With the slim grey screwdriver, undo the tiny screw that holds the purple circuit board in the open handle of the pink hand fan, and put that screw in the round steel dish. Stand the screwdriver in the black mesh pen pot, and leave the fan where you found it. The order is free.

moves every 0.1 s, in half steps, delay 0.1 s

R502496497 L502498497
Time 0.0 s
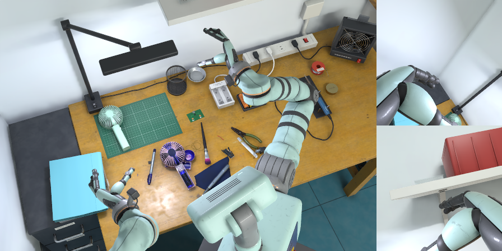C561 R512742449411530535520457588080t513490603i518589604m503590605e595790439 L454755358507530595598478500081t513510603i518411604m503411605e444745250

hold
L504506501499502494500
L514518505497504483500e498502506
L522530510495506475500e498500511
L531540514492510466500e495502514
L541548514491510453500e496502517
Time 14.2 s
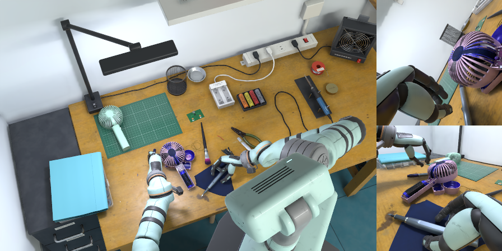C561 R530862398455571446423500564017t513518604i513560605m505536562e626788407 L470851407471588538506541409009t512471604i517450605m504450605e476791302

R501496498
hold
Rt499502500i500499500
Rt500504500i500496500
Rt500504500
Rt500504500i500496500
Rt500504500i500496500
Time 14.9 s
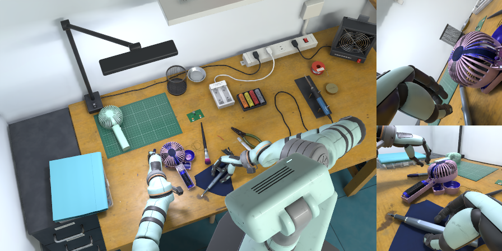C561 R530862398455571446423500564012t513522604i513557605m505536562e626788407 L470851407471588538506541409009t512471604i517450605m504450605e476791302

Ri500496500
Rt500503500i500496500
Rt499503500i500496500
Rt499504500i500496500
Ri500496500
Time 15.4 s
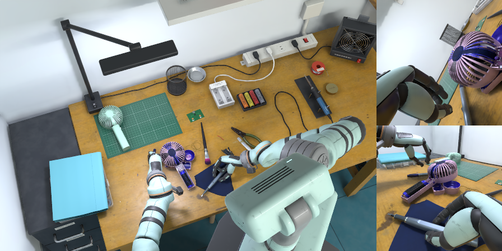C561 R530862398455571446423500564005t513526604i513552605m505536562e626788407 L470851407471588538506541409009t512471604i517450605m504450605e476791302

Rt500504500i501495500
Rt500504499i500496499
Rt501510497i502490497m500500498
Rt501516495i502485494m500500497
hold
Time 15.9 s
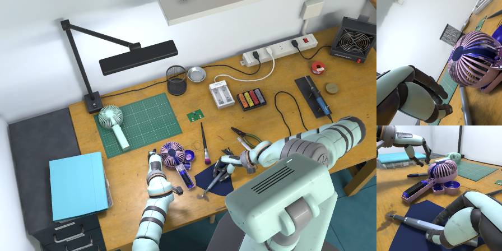C561 R530862398455571446423500564002t513528605i513549606m505537561e626788407 L470851407471588538506541409009t512471604i517450605m504450605e476791302

Rt501511497i502490497m500500497
Rt500507498i501493498
Rm500500497
hold
Rm500500497
R501492498
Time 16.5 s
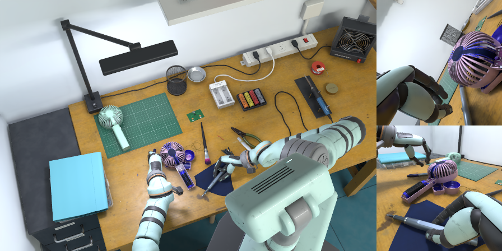C561 R530862398455571446423500564002t513528605i513549606m505537557e626788407 L470851407471588538506541409009t512471604i517450605m504450605e476791302

R501486498
R499476497
R498466499503498499500
R492462504511494498500
R487462508519490496500
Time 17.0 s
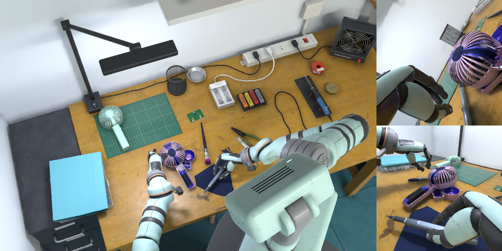C561 R529856399456573447423500563002t512528605i513549606m505537555e627785407 L470851407471588538506541409009t512471604i517450605m504450605e476791302

R483458510524488497500
R480456511526488498500
R478458511528486497500
R476460510532484495500
R476462508532484495500
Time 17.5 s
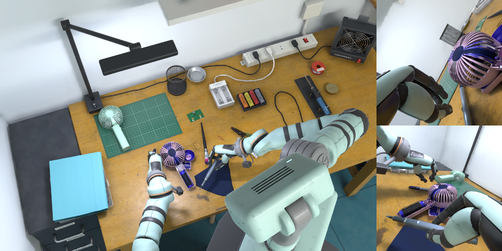C561 R524846403465586462415489552002t512528605i513549606m505537555e627782410 L470851407471588538506541409009t512471604i517450605m504450605e476791302

R475464505532484495500e476492528
R476464503532484495500
R476464503532484495500
R476464500529484496500
R477466499529484496500
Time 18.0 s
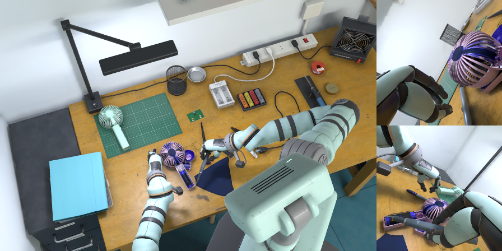C561 R517837406475596485408480533002t512528605i513549606m505537555e621781417 L470851407471588538506541409009t512471604i517450605m504450605e476792302

R476468496532484495500
R477468494532486495500
R477470491532486495500
R478474490532484495500
R478478490531484494500
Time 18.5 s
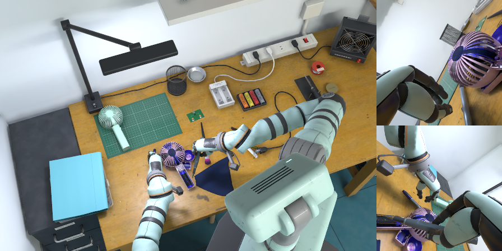C561 R511829406480597512403479512002t512528605i513549606m505537555e611781424 L470851407471588538506541409009t512471604i517450605m504450605e476792302

R477480487531484494500
R478482485532484495500
R480484484532484495500
R481488482531484494500
R481490482531484494500
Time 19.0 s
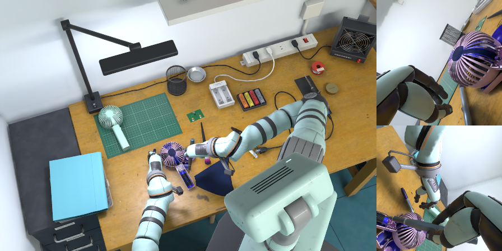C561 R504825404482591538402484491002t512528605i513549606m505537555e600787427 L470851407471588538506541409009t512471604i517450605m504450605e476792302

R482490483532484495500
R482492483532484495500
R484494482532484495500
R485496480531484494500
R486500481529484496500
